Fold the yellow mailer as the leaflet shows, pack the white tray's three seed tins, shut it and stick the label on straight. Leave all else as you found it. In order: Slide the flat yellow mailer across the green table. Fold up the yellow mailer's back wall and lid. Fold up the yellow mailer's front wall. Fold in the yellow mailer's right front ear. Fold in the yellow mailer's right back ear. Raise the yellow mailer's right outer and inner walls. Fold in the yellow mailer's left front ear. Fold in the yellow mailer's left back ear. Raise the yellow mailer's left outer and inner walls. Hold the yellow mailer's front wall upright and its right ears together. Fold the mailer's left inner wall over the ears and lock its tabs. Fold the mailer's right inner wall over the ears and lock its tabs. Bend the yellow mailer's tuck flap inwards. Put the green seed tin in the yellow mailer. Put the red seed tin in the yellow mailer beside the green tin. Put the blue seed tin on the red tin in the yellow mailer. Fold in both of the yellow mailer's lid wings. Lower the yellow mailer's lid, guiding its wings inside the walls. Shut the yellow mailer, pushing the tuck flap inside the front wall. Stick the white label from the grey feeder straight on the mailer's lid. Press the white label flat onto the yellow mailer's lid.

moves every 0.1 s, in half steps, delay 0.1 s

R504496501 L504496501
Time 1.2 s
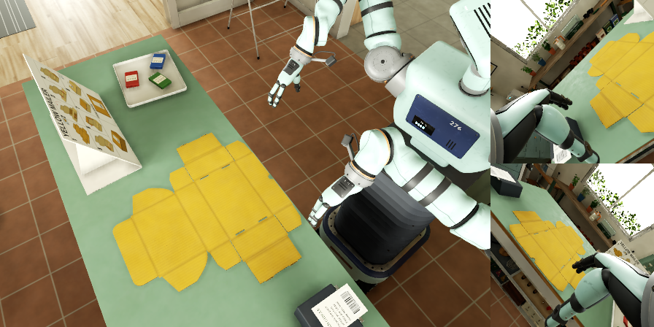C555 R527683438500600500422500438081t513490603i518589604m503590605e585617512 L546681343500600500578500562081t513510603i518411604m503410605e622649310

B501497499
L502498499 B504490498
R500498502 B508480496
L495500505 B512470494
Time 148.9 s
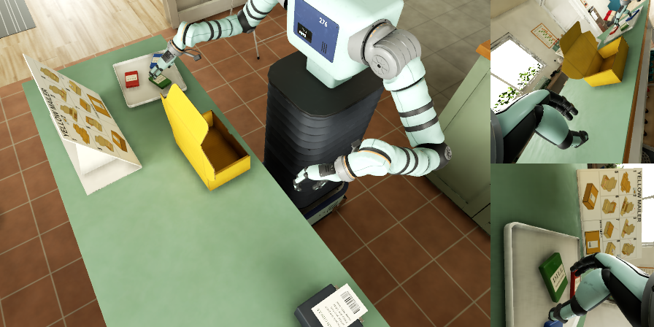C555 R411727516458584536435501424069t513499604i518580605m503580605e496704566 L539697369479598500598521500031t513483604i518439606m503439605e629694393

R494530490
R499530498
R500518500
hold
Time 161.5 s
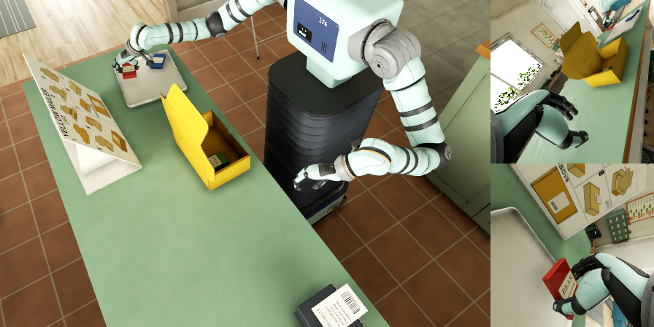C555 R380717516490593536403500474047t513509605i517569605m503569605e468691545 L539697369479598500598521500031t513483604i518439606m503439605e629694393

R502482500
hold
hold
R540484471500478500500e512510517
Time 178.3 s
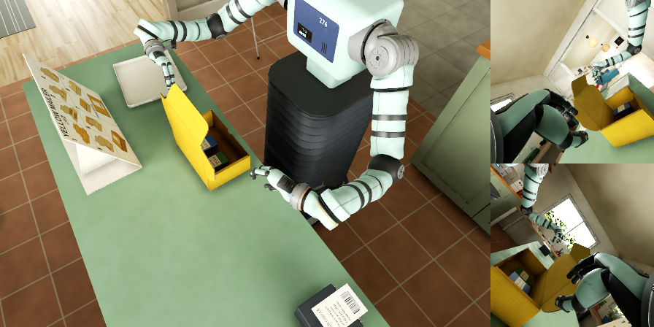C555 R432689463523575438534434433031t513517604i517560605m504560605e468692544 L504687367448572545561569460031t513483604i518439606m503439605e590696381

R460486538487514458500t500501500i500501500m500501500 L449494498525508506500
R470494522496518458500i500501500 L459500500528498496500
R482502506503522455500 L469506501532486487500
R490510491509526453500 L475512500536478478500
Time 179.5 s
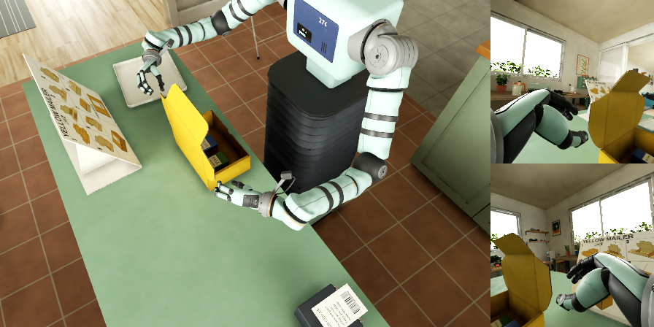C555 R422696458547545424428470438031t513518604i518561605m504561605e473694553 L484696368446545571584530544031t513483604i518439606m503439605e587700386

R498516481514528450500 L483518504540472469500
R498516481513526456500 L483516502538474470500
R498508489508516473500 L489508502523482483500
R500500498504506491500
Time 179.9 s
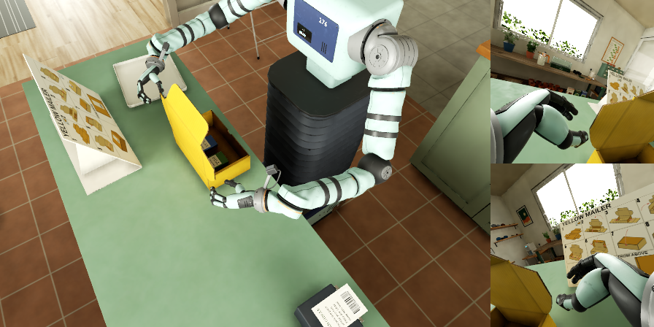C555 R421700454546537420413501450031t513518604i518561605m504561605e470689556 L480699369441537572577500563031t513483604i518439606m503439605e589698384

L503498503500500498500
hold
hold
hold
hold
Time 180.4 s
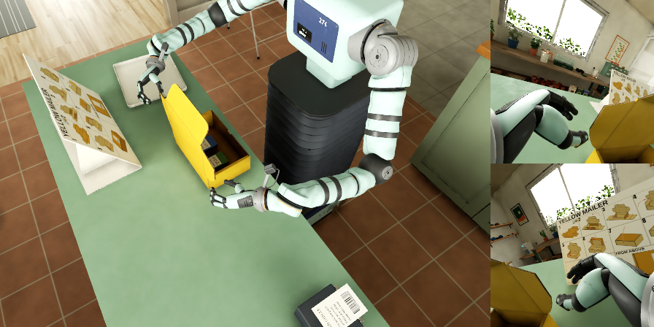C555 R421700454546538420413501451031t513518604i518561605m504561605e469689556 L480700369442538572577499563031t513483604i518439606m503439605e589698384

hold
R504496499
L502496500
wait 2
R514496483496502499500t500503500i500498500m500498500 L489496520503498503500t500497500i500504500m500502500
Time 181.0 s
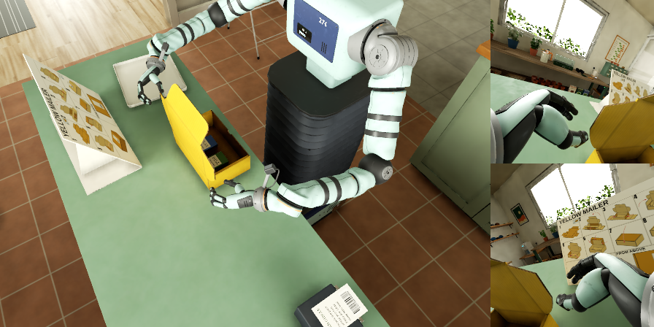C555 R421700454546538420413501451031t513518604i518561605m504561605e469689556 L480700369442538572577499563031t513483604i518439606m503439605e589698384

R529494466495504497500t500504500i500496500m500495500 L479494538507496506500t500498500i500502499m501500500
R532496460495506497500t500501500i500501500m499500500 L477494544505494503500t500493499i500505499m500502500
R532496462495506497500t500505499i500498500m500499500e507516481 L478496542503494503500t500497500i500502500m500503500
R531496464497506497500t500501500m500498500 L479496538501494502500t500496500i500503500m500501500
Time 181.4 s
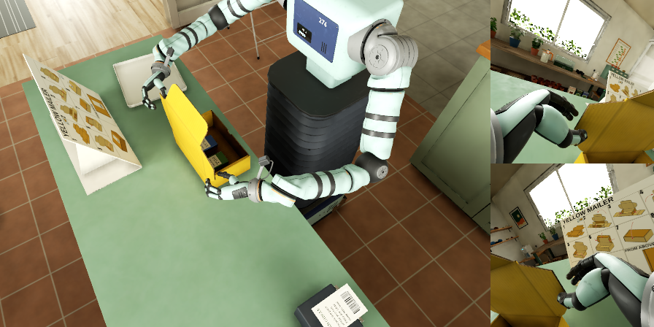C555 R427699446544533416411502454026t513521604i518560605m503559605e471692554 L474699377438533571575498566023t513478604i518443605m504441605e586701388

R526496469498508500500t500503500m500498500 L481496535501494502500t500501500i500500501m500501500
R517494481t500507499i500495499m500497499 L489496522501496502500t500498500i500502500m500501500e505484479
Rt499500500i500499500m500499500 Lt500493499i500505499m500503500e524448434
Rt500502500i500498500m500499500 Lt500500501i500499500m500501501e525426420
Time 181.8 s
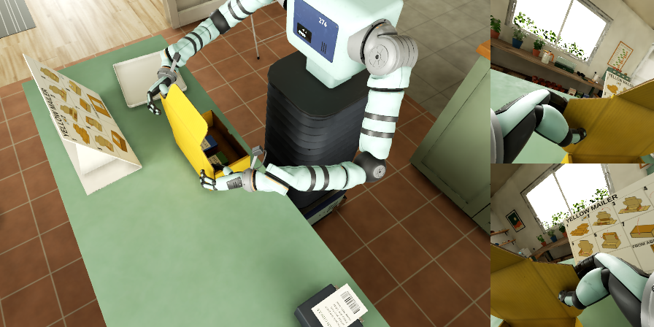C555 R431699441541532415410502457018t513526604i518555605m503557605e471693552 L471699382435532569573499568019t513476604i518445605m504443605e588697383

Rt500496501i500501501 Li500498500m500501500e516416424
Lt500504501e504412431
Le496414441
Le490424454
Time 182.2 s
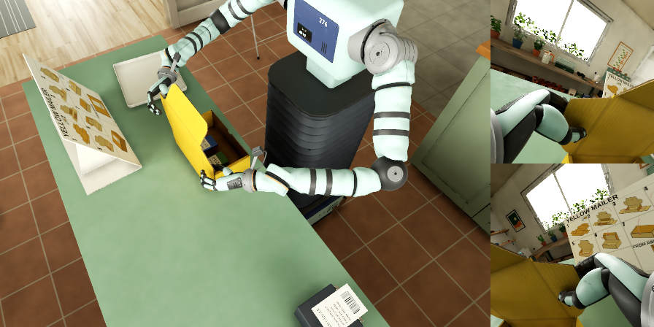C555 R431699441541532415410502457021t513522605i518557606m503556605e471693552 L471699382435532569573499569021t513477605i518444605m504444605e590679368

Le489442471
Le490460481
Le491472487
hold
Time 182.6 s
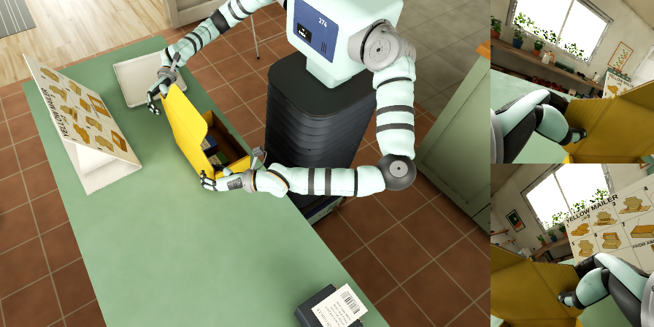C555 R431699441541532415410502457022t513522605i518557606m503556605e471693552 L471699382435532569573499569021t513478605i518444605m504444605e588670363

Le493486494
R502498500t500504500i500496500m500498501 L501498504t500496499i500502500m500502500
R508498492500504500500t500506500i500494500m500496501 L497498514500496500500t500493499i500504500m500504500e495510505
R516496485498506500500i500494500m500495500 L491496520502494500500t500494500i500504500m500504500e495530513
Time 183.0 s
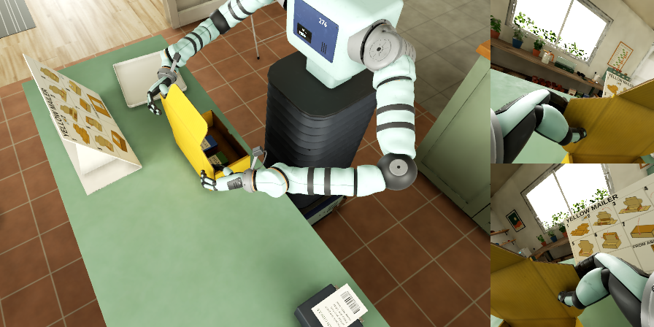C555 R431699440540533414409502458017t513525605i518554606m503555606e472694551 L471699383435532569572499569017t513475604i518445605m504445605e588670363

R516496485498506500500t500506500i500494500m500494500 L491494519502492500500i500505500m500504500e498536518
R511496490500508500500i500497500 L497496514500492500500t500497500i500505500m500504500e500534516
R509496496500508500500t500505498i500496498m500498499 L500496508500492500500t500497500i500505500m500504500
R506498499500508500500t501509496i500493497m500497498 L501498504500492500500t500499500i500501500m499500500
